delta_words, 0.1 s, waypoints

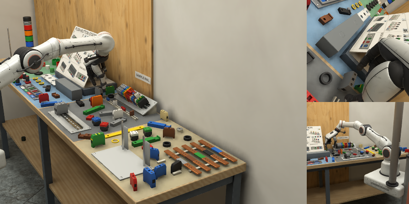R -291 676 2113, 16 98 14, -62 0 78, 45, tips 21 21 176, 22 112 178, 9 61 105, -14 57 94, -31 56 85. Base. Camera 1532, 0 34 94, 100 0 0

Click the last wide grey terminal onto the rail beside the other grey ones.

R right 3 down 13 away 2 cw 1 open 1i500500500m500500499r500500499l501500499 B500501500
